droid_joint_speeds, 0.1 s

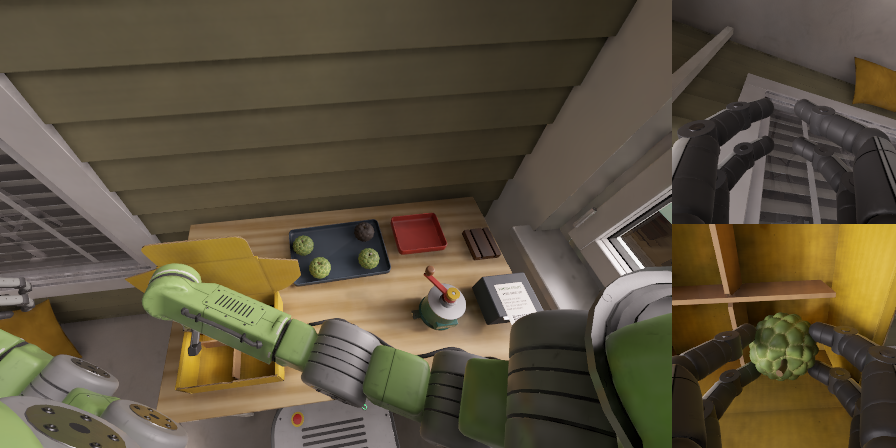R joints -60 10 50 35 31 -109 7, 358 248 73, 11 4 -99, 3 100 4, 41, tips 18 -29 146, 18 28 146, -18 29 146, -18 -28 146. L joints 57 13 44 65 63 -137 -73, 412 621 207, 27 9 -96, -30 96 0, 16, tips 18 15 146, 18 -16 146, -18 -16 147, -18 16 147. Torso joints 726. Base. Camera 104 -7 802, 56 -9 -82, -15 -99 0

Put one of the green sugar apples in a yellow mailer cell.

[0.01, 0.10, -0.20, -0.07, -0.11, 0.23, -0.11, 0.79, 0.001, -0.010, 0.003, 0.000, 0.011, 0.002, 0.000, 0.008, 0.009, 0.000, -0.016, 0.003, 0.00, 0.00, 0.00, 0.00, 0.00, 0.00, 0.00, 0.87, 0.000, 0.000, 0.000, 0.000, 0.000, 0.000, 0.000, 0.000, 0.000, 0.000, 0.000, 0.000, 0.000, 0.000, 0.000, 0.00]
